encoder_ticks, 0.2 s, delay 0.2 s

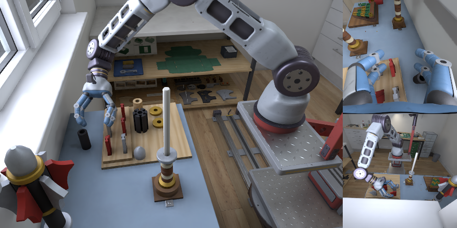R joints 20 51 84 56 72 -42, 937 -28 154, 13 79 -60, 99 -17 -1, 67, tips 18 -41 147, 18 41 147, -18 42 146, -18 -41 147. Torso joints 365. Base. Camera 790 617 686, -13 -77 -63, -99 16 1
2281,2625,3007,2682,2866,1568,67,18,-41,147,18,41,147,-18,42,146,-18,-41,147,365,0,0,2048

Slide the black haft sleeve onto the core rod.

2286,2724,2815,2656,2909,1650,67,18,-42,147,18,42,147,-18,42,146,-18,-41,147,365,0,0,2048
